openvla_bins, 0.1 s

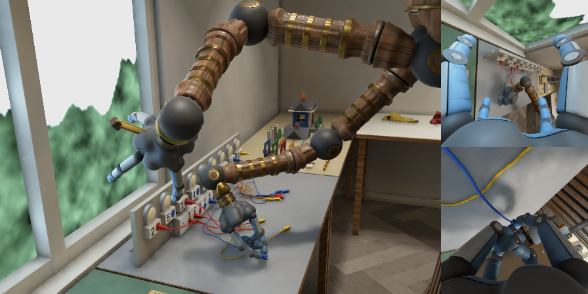R 124 333 1303, 54 83 -13, 62 -50 -61, 0, tips 0 18 151, 17 0 179, 0 -24 110, -10 0 176. L -161 24 1005, -32 27 91, -49 -87 8, 195, tips 0 110 179, 110 0 179, 0 -110 179, -110 0 179. Base. Camera 747, -3 -96 -29

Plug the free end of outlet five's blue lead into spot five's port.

128 127 128 128 128 128 0 128 128 128 128 128 128 128 128 128 128 128 128 128 128 128 128 128 128 255 128 128 128 128 128 128 128 128 128 128 128 128 128 128 128
